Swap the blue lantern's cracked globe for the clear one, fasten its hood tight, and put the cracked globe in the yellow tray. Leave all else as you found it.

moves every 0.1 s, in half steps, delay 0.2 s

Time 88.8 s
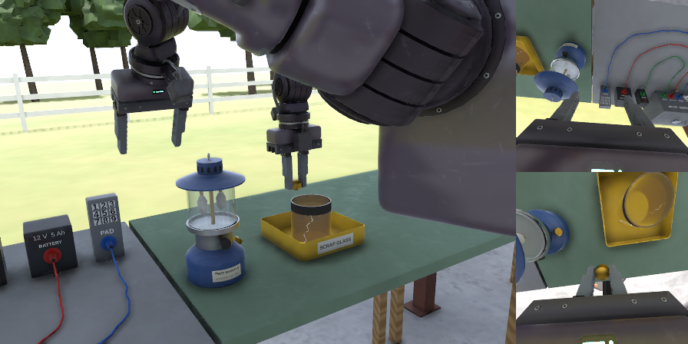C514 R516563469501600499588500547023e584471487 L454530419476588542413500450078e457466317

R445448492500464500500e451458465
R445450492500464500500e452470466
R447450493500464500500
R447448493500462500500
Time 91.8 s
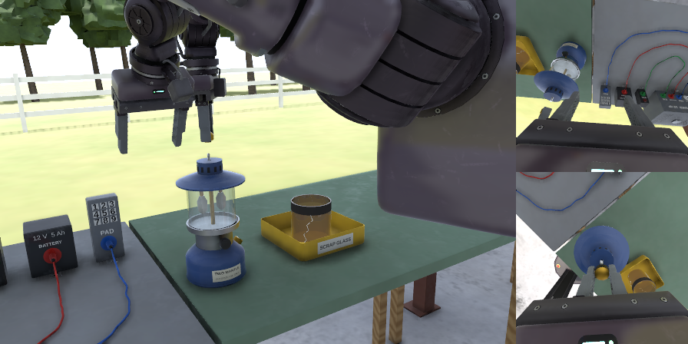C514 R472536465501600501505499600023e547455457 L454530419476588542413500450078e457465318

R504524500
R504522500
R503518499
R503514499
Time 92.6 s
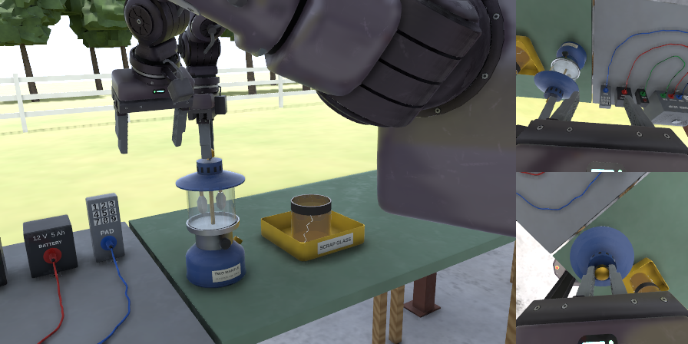C514 R472544465500600500505500600023e547459460 L454530419476588542413500450078e457465318

hold
hold
R504506500500530500500
R504506500500562500500
R504506500500586500500
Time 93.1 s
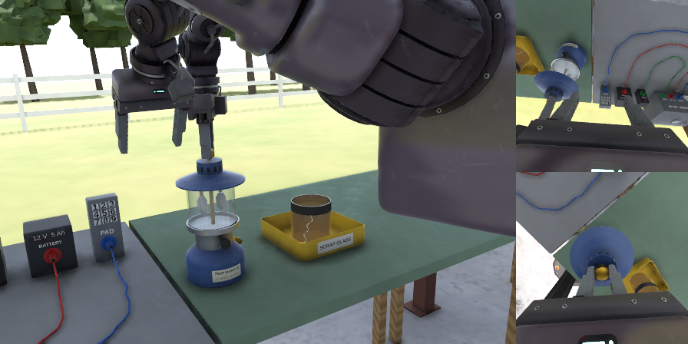C514 R472544465500600500505499600023e546459460 L454530419476588542413500450078e456465318

R504506500500604500500e494514503
R504506500500610500500e495504497
R505506498500612500500e495504497
R504506500500612500500e496506500
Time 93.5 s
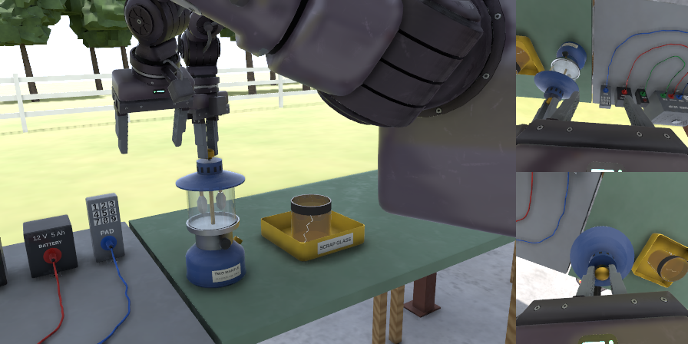C514 R472544465501600500561500579023e546462462 L454530419476588542413500450078e456465318

R504506500500610500500e494506499
R504506500500612500500e496504500
R504506500500612500500e495510502
R503506499500612500500e495510502
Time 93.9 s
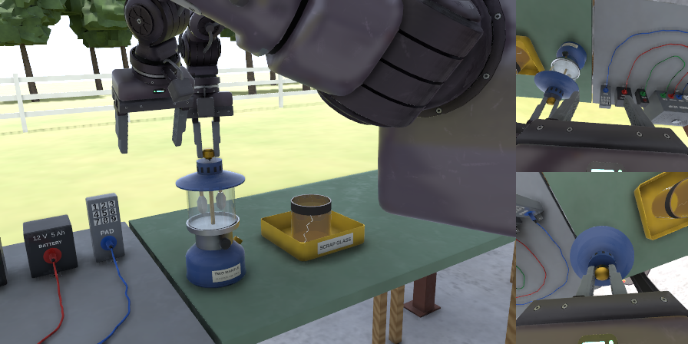C514 R472545465500600499600500508023e546461462 L454530419476588542413500450078e456465318

R503506499500612500500e494506499
R503506499500612500500e494504499
R503506499500612500500e496506500
R503506499500612500500e495504497
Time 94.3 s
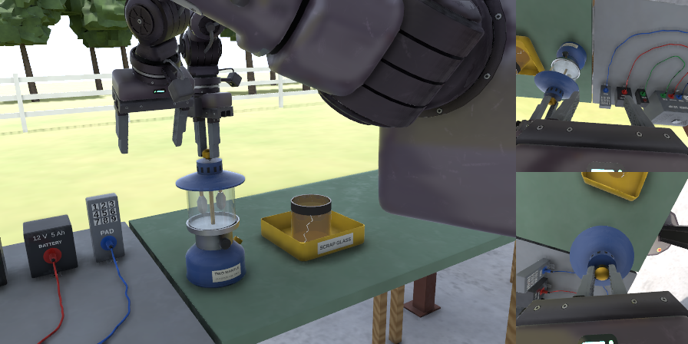C514 R472545465500600499572500431023e547462462 L454530419476588542413500450078e456465318

R503506499500612500500e494508499
R504506500501610498500e493510501
R504506500500608500500e492504498
R504506500500596500500
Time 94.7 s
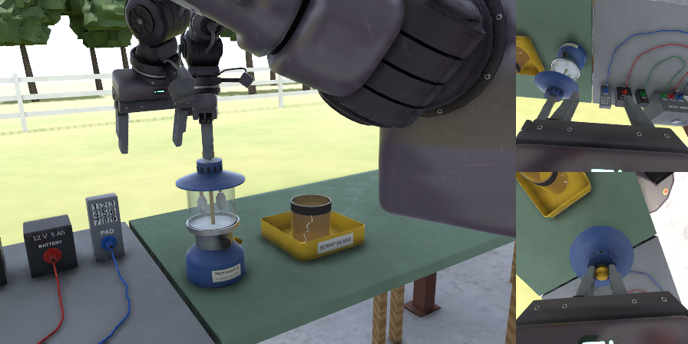C514 R472545465499600499497499400023e547462463 L454530419476588542413500450078e457465318

R504506500500576500500
R504506500500544500500
hold
hold
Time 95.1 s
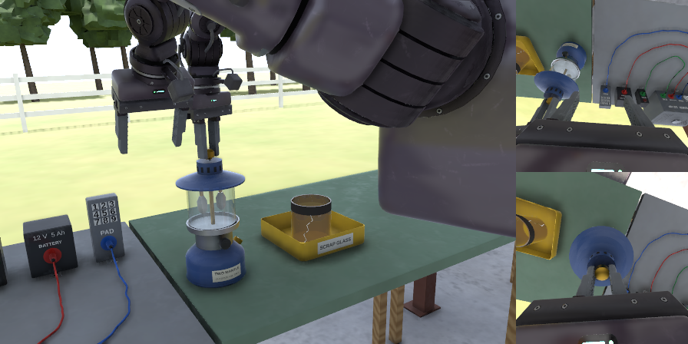C514 R472545465499600500433499425023e547463464 L454530419476588542413500450078e456465318

R504506500500500500510
hold
hold
hold
hold
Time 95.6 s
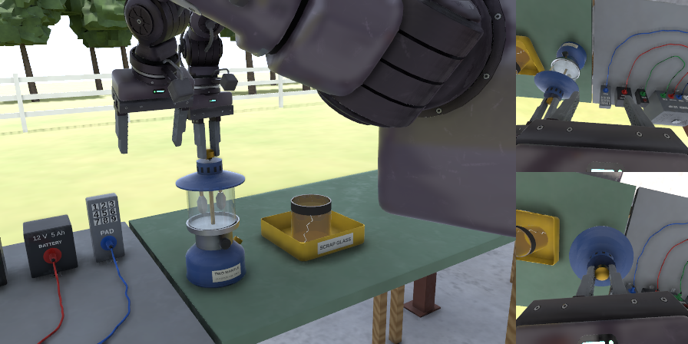C514 R472545465499600500429499430023e547463464 L454530419476588542413500450078e456465318

hold
R505498498500494500500
R503496499500466500500e493490484
R503496499500434500500
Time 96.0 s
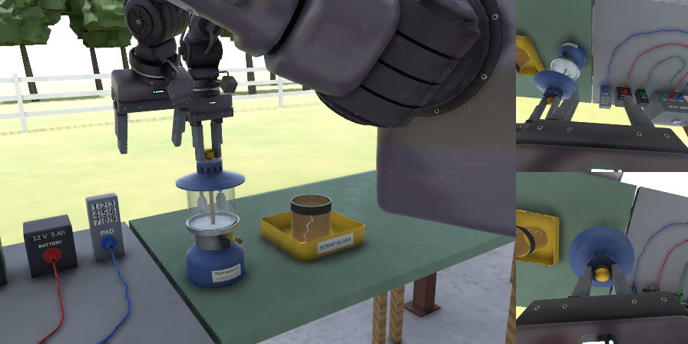C514 R472546465499600500429499430033e547464464 L454530419476588542413500450078e457465318

R503496499500408500500
R503496499500396500500
R504496500500392500500
R504498500500390500500
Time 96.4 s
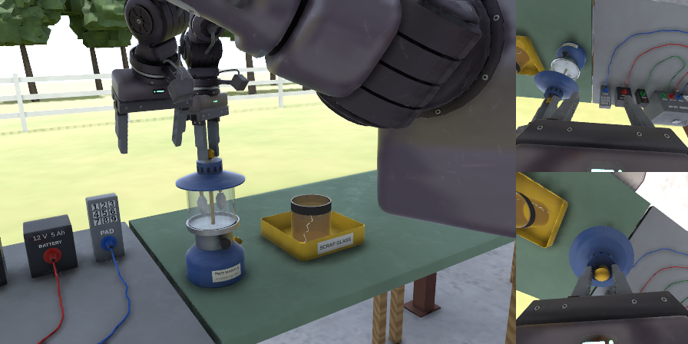C514 R472545465500600500467500406033e547461462 L454530419476588542413500450078e457465318

R504498500500390500500e494494490
R504498500500390500500e493502496
R503500499500390500500e493504496
R503500499500390500500e493506496
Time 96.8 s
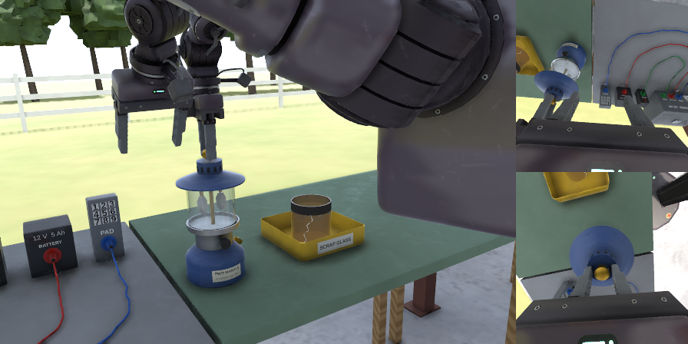C514 R472545465500600500537500407033e547457459 L454530419476588542413500450078e457465318

R504498500500390500500e493506496
R504498500500390500500e495506497
R504500500500388500500e493504496
R504500500498388499500e492508498
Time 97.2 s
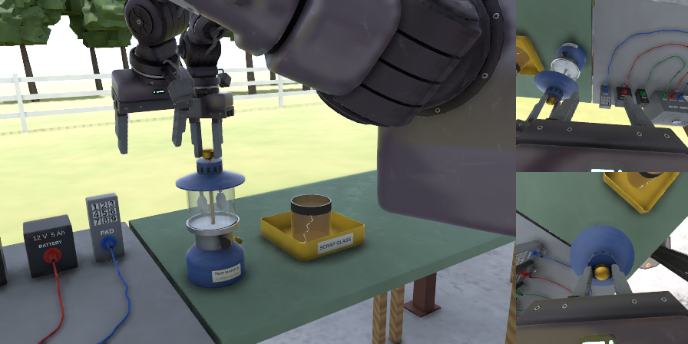C514 R472545465500600500594500465033e547457459 L454530419476588542413500450078e457465318

R504498500498390499500
R504498500500390500500e496500495
R503498499499390502500e496506500
R504500497499390502500e495508502
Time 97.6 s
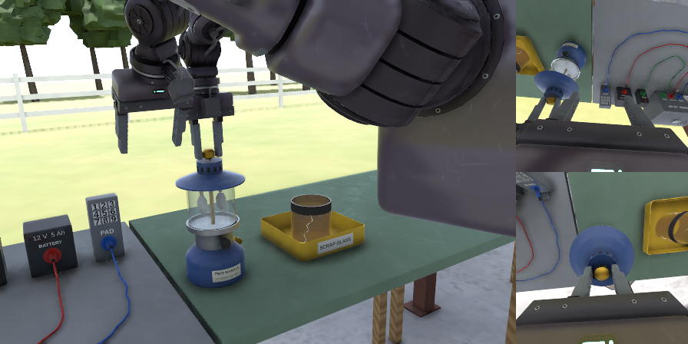C514 R472545465501600500583499556033e547457458 L454530419476588542413500450078e457465318

R504500500500390500500e494506499
R504500500500390500500e493504496
R504500500500390500500e494502494
R503498499500390500500e495504497
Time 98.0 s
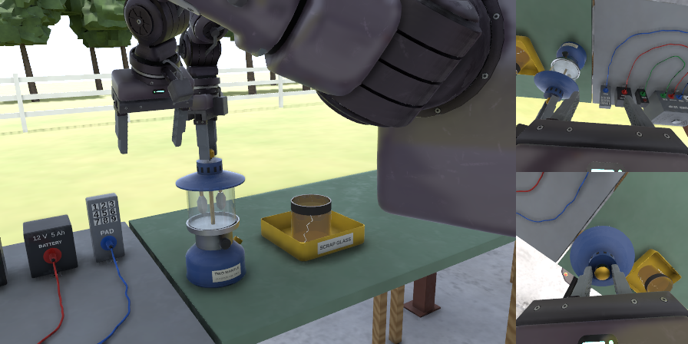C514 R472545465501600500514500599033e547457459 L454530419476588542413500450078e457465318

R503498499500390500500e494506499
R504498500498390499500e496506500
R504498500498390499500
R503500502500392500500e498490487
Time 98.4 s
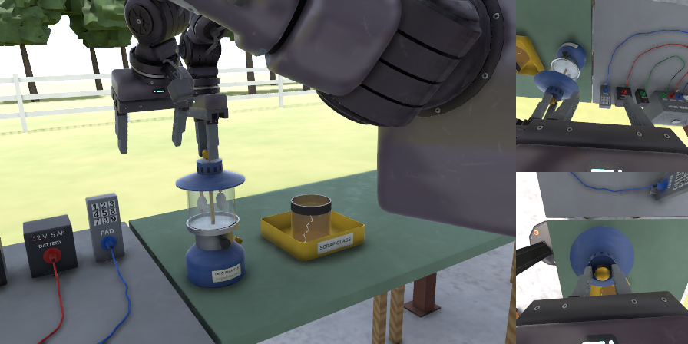C514 R472545465500600501436499577033e547457459 L454530419476588542413500450078e457465318

R504500500500400500500
R503498499500416500500
R503498499499452502500
R504498500499484502500
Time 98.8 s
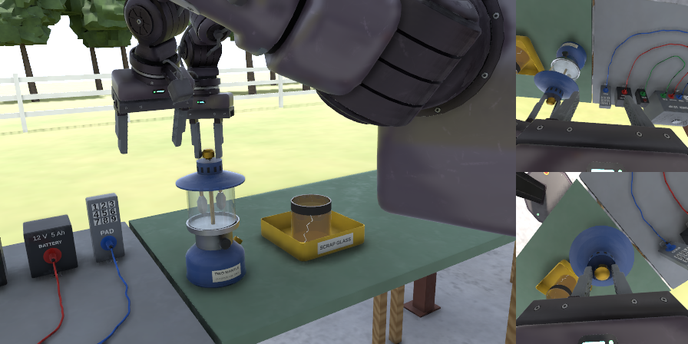C514 R472545465500600501400500507033e547454457 L454530419476588542413500450078e457465318

hold
R504500500500502500479
hold
hold
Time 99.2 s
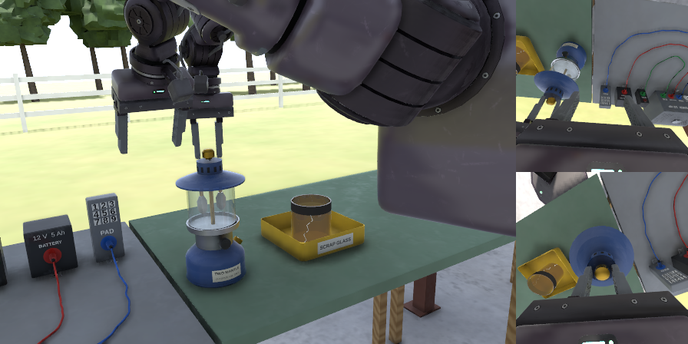C514 R472545465499600500401499485033e548452456 L454530419476588542413500450078e456465318

hold
hold
hold
R504498500500506500500
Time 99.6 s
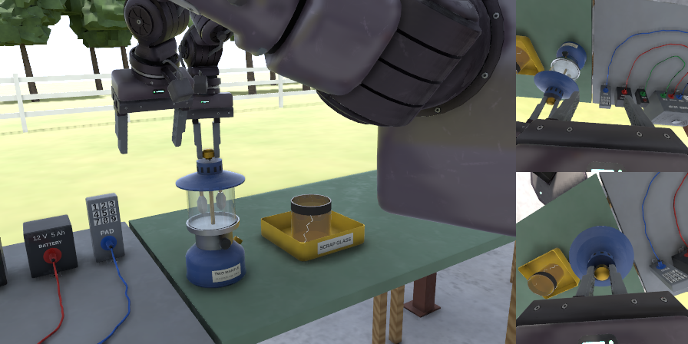C514 R472545465499600500401499486023e548453456 L454530419476588542413500450078e457465318

R504498500500534500500
R504498500500568500500
R504498500500592500500
R504498500500604500500
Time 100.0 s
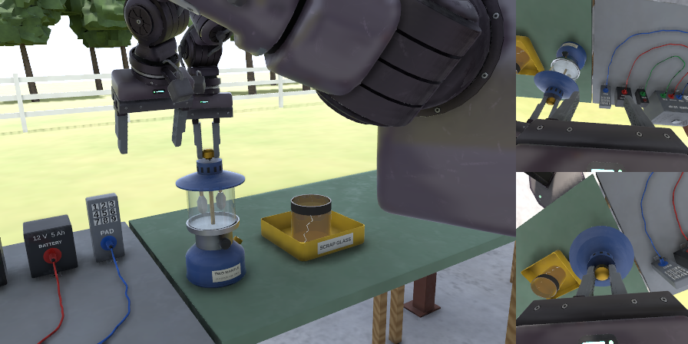C514 R472545465499600500400499497023e548453456 L454530419476588542413500450078e456465318

R504498500500608500500
R504498500500610500500
R504498500500610500500
R504498500500610500500e490516501
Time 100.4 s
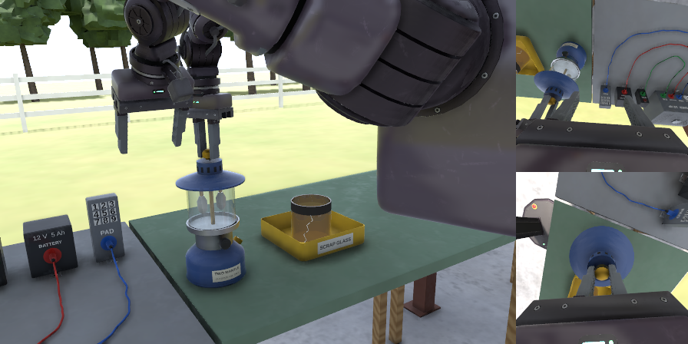C514 R472545465500600501419500558023e547458460 L454530419476588542413500450078e457465318

R504498500500610500500e492504493
R504498500500610500500e493500492
R504498500500610500500e491504495
R504498500500610500500e493504496
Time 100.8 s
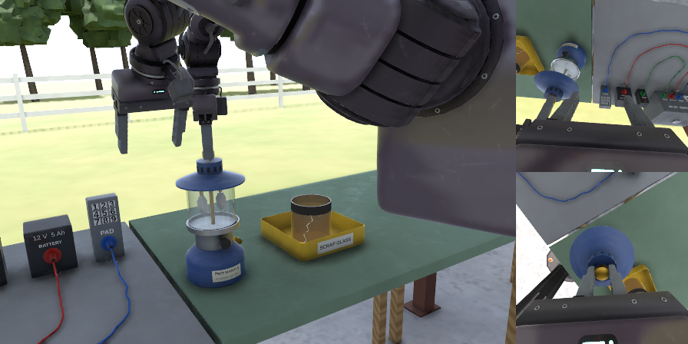C514 R472545465500600500488500599023e546461462 L454530419476588542413500450078e457465318

R504498500500610500500e493506496
R504498500500610500500e493506496
R504498500500612500500e492506498
R504498500500612500500e493502496
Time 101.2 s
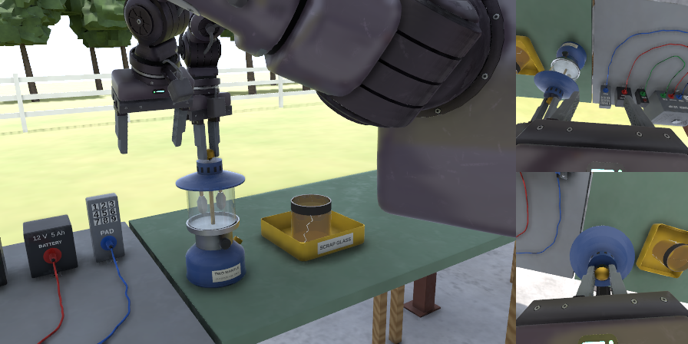C514 R472545465500600500566500575023e546461462 L454530419476588542413500450078e457465318

R504498500500610500500e493502496
R504498500501610498500e494504494
R504498500500610500500e493504496
R504498500500610500500e492506498
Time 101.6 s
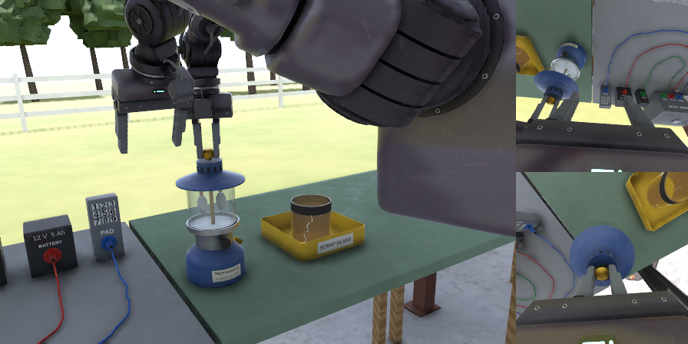C514 R472545465500600499600500501023e547461462 L454530419476588542413500450078e457465318

R504498500501610498500e493506496
R504498500500612500500e493504496
R504498500500612500500e494502494
R504498500500610500500e492502493
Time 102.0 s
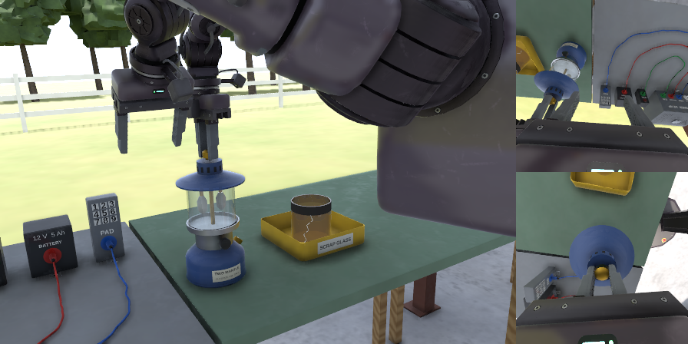C514 R472545465500600499560500420023e547462463 L454530419476588542413500450078e457465318

R504498500500610500500e492506498
R504498500500608500500e493504496
R504498500500598500500
R504498500500582500500
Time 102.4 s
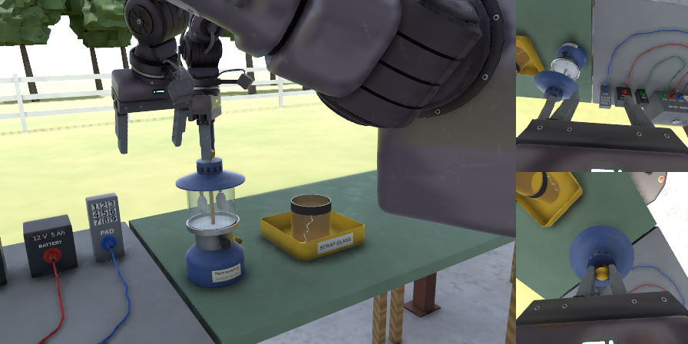C514 R472545465499600500481500402023e547462463 L454530419476588542413500450078e457465318

R504498500500550500500
hold
hold
hold
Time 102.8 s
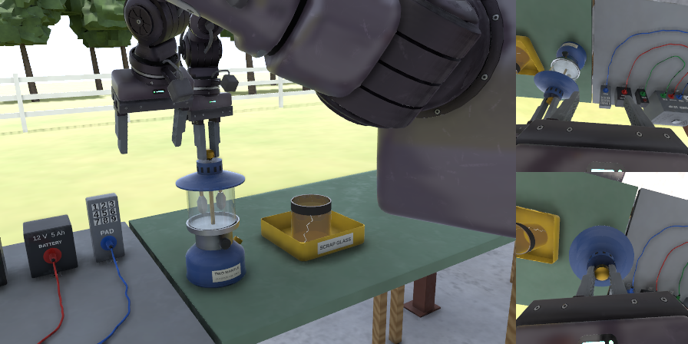C514 R472545465499600500429500429023e547464464 L454530419476588542413500450078e457465318

hold
hold
R504498497
hold
hold
R504496497500500500511
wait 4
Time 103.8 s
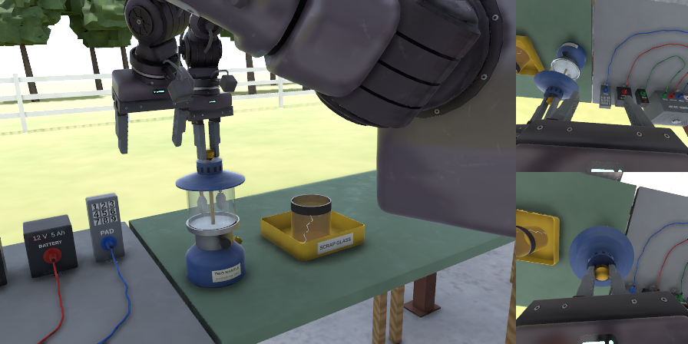C514 R472545465499600500429500430023e547464464 L454530419476588542413500450078e457465318

R504498500
R504500500500482500500e492494489
R504500500500448500500
R504498500500420500500
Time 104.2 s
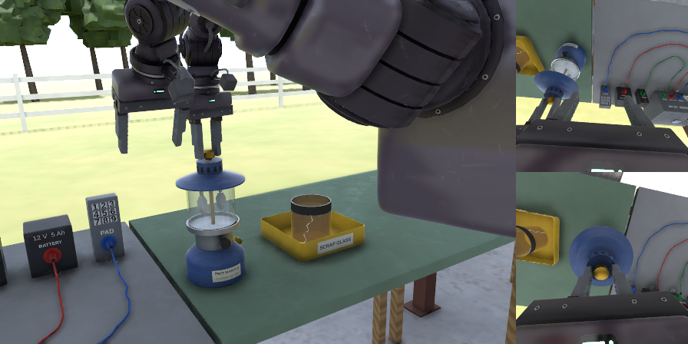C514 R472545464499600500429500430034e547464464 L454530419476588542413500450078e457465318

R504498500500402500500
R504498500500392500500e495476476
R504498500500390500500
R504498500500390500500e493492487
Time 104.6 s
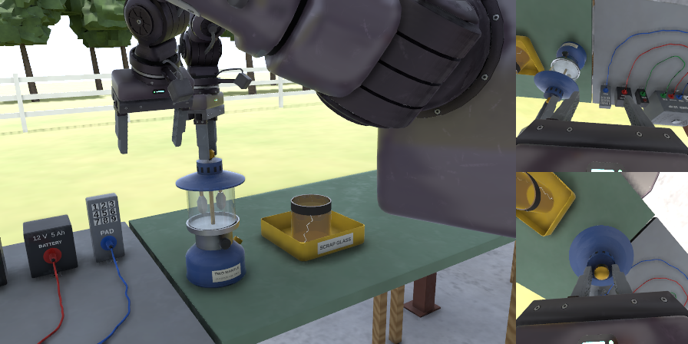C514 R472545465499600500476500403034e547460462 L454530419476588542413500450078e457465318

R503500499500390500500e491506495
R503500499500390500500e492508498
R504500500500390500500e492508498
R504498500500390500500e493504496
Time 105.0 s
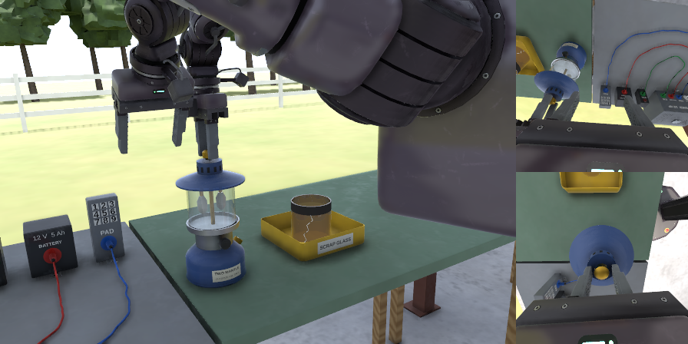C514 R472545465500600500564500423034e547457459 L454530419476588542413500450078e457465318

R504498500500390500500e494502494
R504498500500390500500e494504494
R504500500500388500500e493506496
R504498500500390500500e492506498
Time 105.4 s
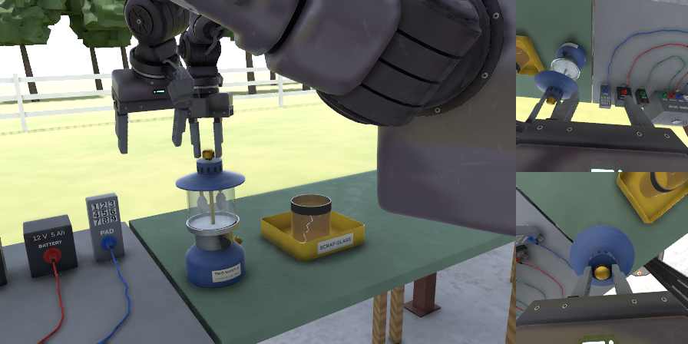C514 R472545465500600500600500496034e547457459 L454530419476588542413500450078e457465318

R504498500500390500500e493504496
R504500500500390500500e494502494
R504498500500390500500e493502496
R503498499498390499500e494506499
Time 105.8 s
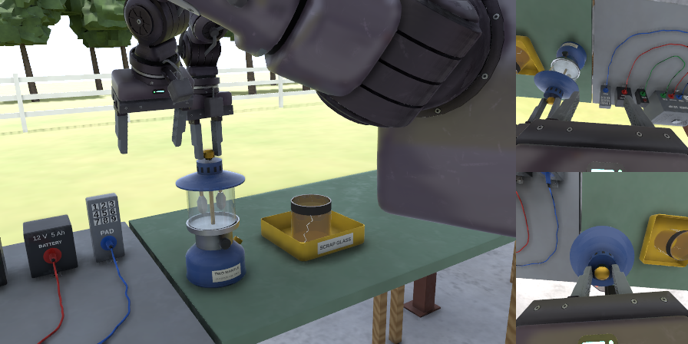C514 R472545465501600500570499572034e547457459 L454530419476588542413500450078e457465318

R503500499498390499500e495506497
R504500500500388500500e495504497
R504498500500390500500e497504498
R504498497499390502500e496504500
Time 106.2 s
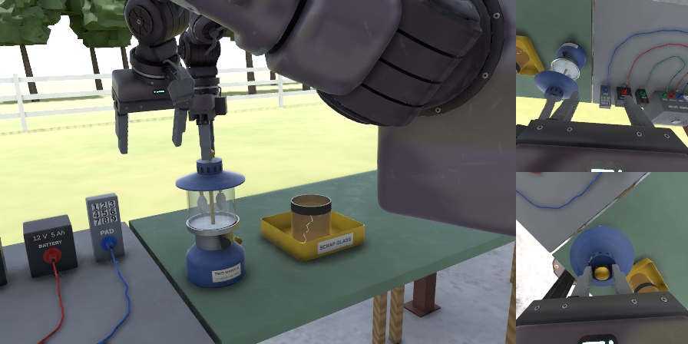C514 R472545465501600500504500600034e547457458 L454530419476588542413500450078e456465318

R503498499497390501500e497504498
R504498500500390500500e495504497
R504500500500390500500
R503500499500396500500
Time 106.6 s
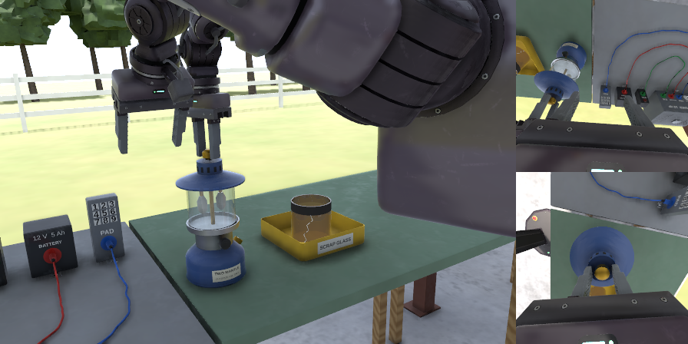C514 R472545465500600500428500570034e547456459 L454530419476588542413500450078e457465318

R503498499500406500500
R504498500500434500500
R504498500500470500500
hold
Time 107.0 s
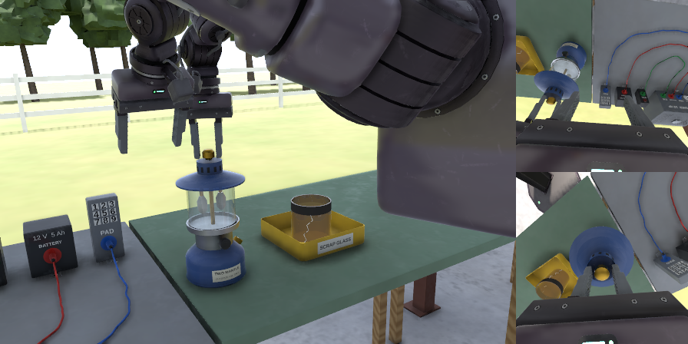C514 R472545465500600501400500493034e548453456 L454530419476588542413500450078e457465318

hold
R503498502500502500478
hold
hold
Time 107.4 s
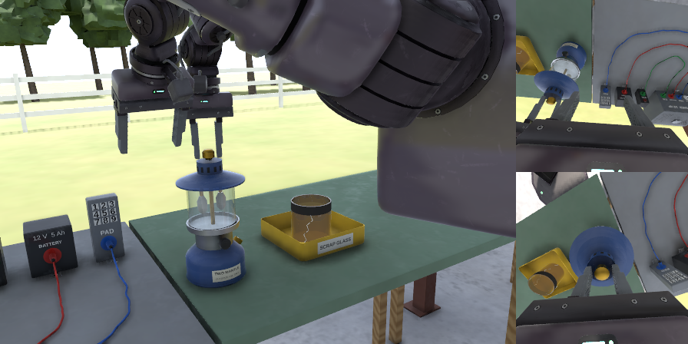C514 R472545465500600500401500486034e548452455 L454530419476588542413500450078e457465318

hold
hold
hold
hold
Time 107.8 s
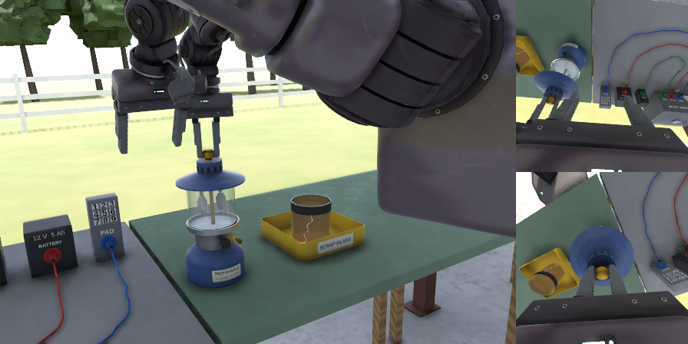C514 R472545465500600500401500486024e548452455 L454530419476588542413500450078e457465318

hold
R503500499500518500500
R503500499500552500500
R503500499499580502500
R503500499500598500500
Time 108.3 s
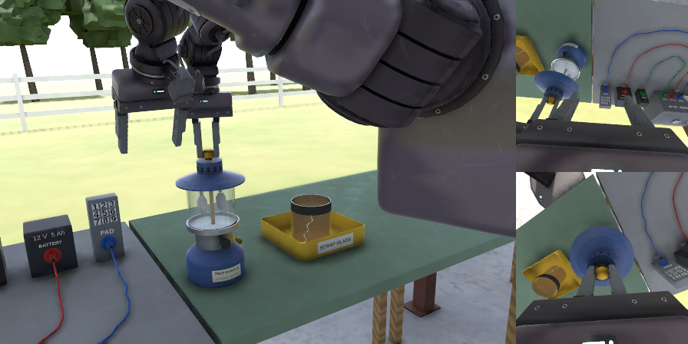C514 R472545465500600500400500497023e547453455 L454530419476588542413500450078e457465318

R503500499500608500500
R503500499502610501500
R503500499502610501500
R503500499502610501500e492522509
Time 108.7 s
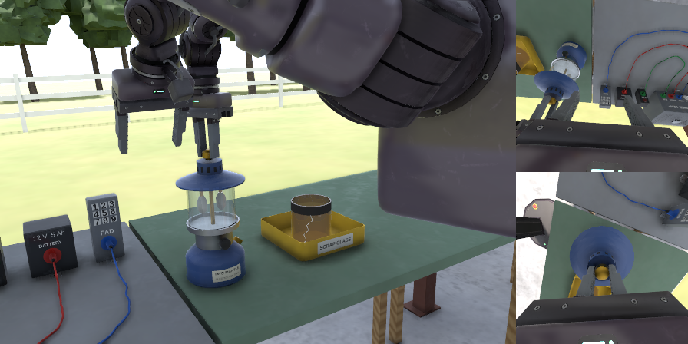C514 R472545465500600500425500566023e547457459 L454530419476588542413500450078e457465318

R503500499502610501500e495510502
R503500499502610501500e494508499
R503500499502610501500e495506497
R503500499502610501500e496502495
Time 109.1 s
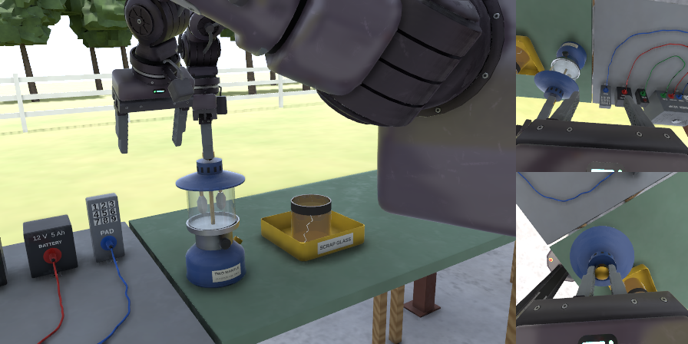C514 R472545465501600500499500600023e546461462 L454530419476588542413500450078e457465318

R503500499502610501500e493502496
R503500499502610501500e493504496
R503500499502610501500e493504496
R503500499501612498500e494502494
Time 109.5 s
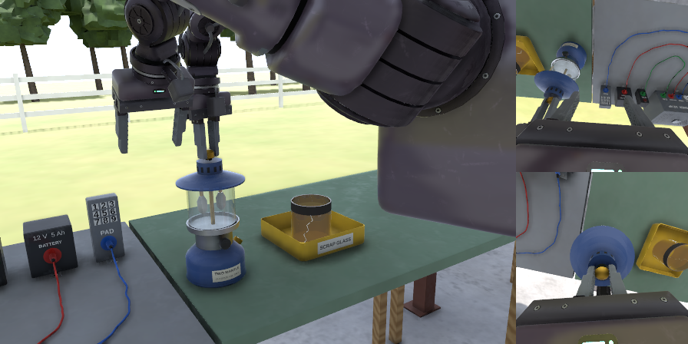C514 R472545465500600499573500568023e546461462 L454530419476588542413500450078e457465318

R503500499501612498500e494502494
R503500499501610498500e493508496
R503500499501610498500e493508496
R503500499500610500500e495504497
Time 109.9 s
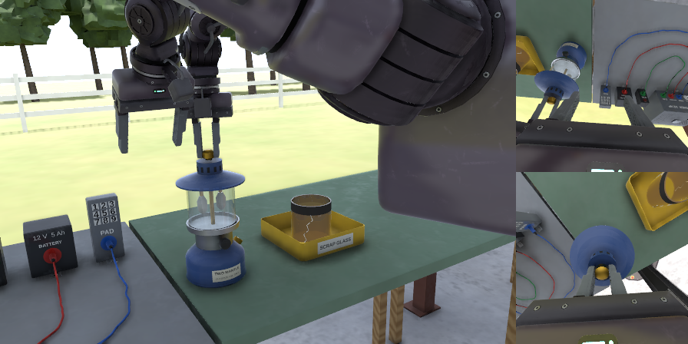C514 R472545465500600499600500491023e546461462 L454530419476588542413500450078e456465318

R503500499500610500500e493504496
R503500499500610500500e493504496
R503500499500610500500e494502494
R503500499500610500500e492506498
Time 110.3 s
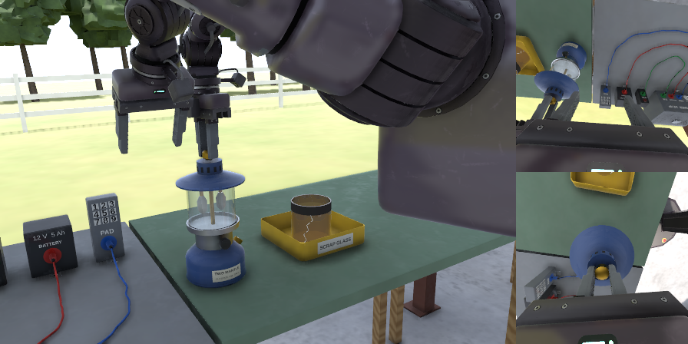C514 R472545465500600499568500427023e547461462 L454530419476588542413500450078e457465318

R503500499500610500500e494508499
R503500499500612500500e493504496
R503500499500604500500
R503500499500592500500e492514502
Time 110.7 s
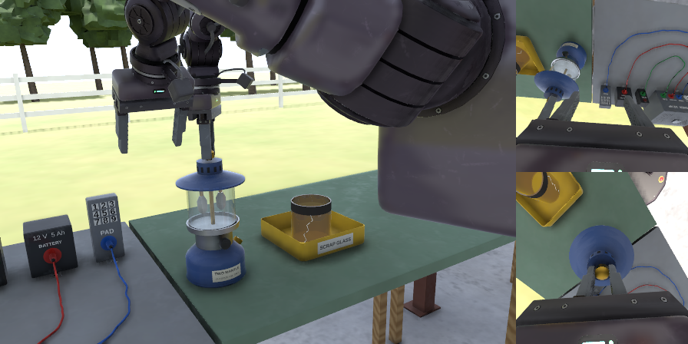C514 R472545465499600500481500402023e547462463 L454530419476588542413500450078e457465318

R503500499500566500500
R504500497500532500500
hold
hold
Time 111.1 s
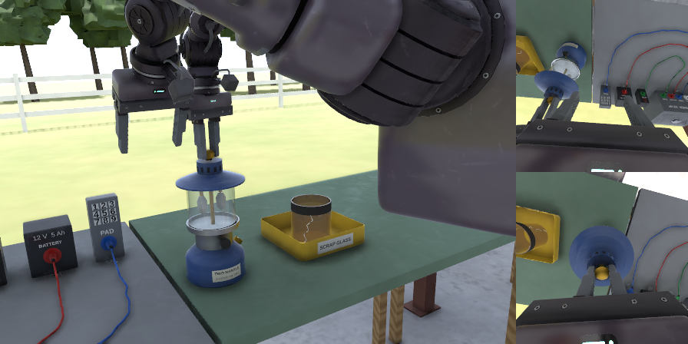C514 R472545465499600500430500429023e547463464 L454530419476588542413500450078e456465318

hold
R503500499500500500511
hold
hold
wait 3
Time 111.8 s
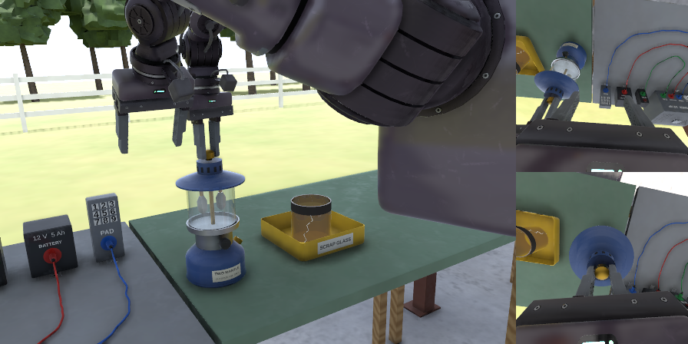C514 R472545465499600500428500430031e547463464 L454530419476588542413500450078e457465318

R505500498500480500500
R505500498500448500500
R504500500500418500500
R504498500500400500500e496480482
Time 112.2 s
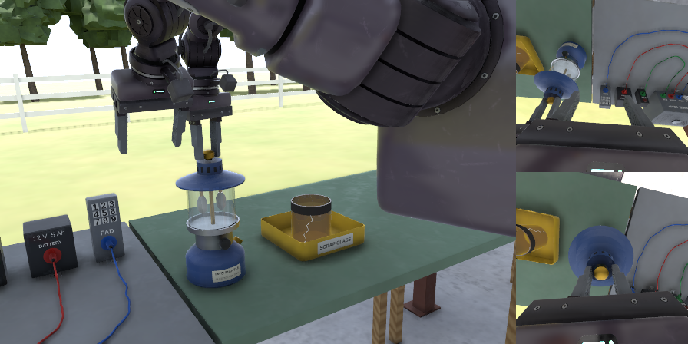C514 R471545465499600500430500429034e547463464 L454530419476588542413500450078e457465318

R504498500500394500500
R503498499500390500500
R504500500500390500500
R504500500500390500500e495500493
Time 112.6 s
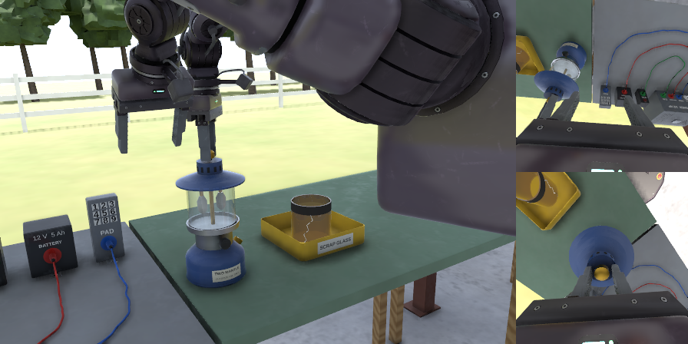C514 R472545465500600500496500400034e547459461 L454530419476588542413500450078e456465318

R504498500500390500500e492510498
R504498500498390499500
R503498499500390500500e492502493
R503498499499390502500e493506501
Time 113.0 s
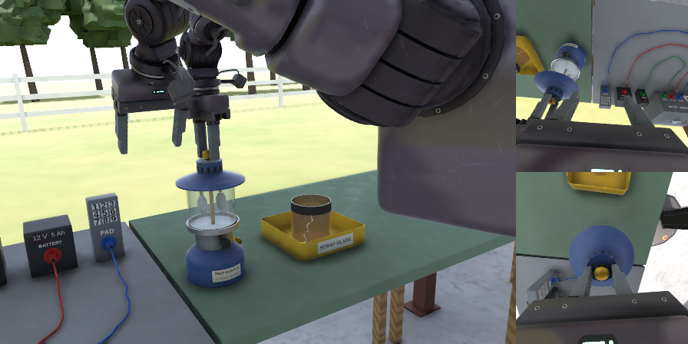C514 R472545465500600500564500424034e547458459 L454530419476588542413500450078e457465318

R504500500500390500500e493508501
R504500500500390500500e493506496
R504500500500390500500e494504494
R504498500500390500500e494502494
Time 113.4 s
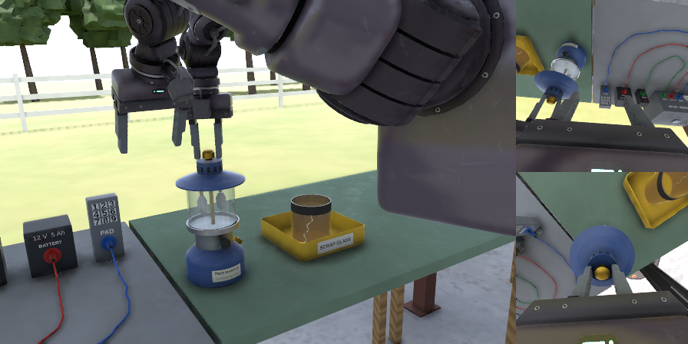C514 R472545465500600500600500507034e547457459 L454530419476588542413500450078e457465318

R504498500500390500500e493504496
R503498499500390500500e494506499
R503500499498388499500e495506497
R504500500498390499500e495504497
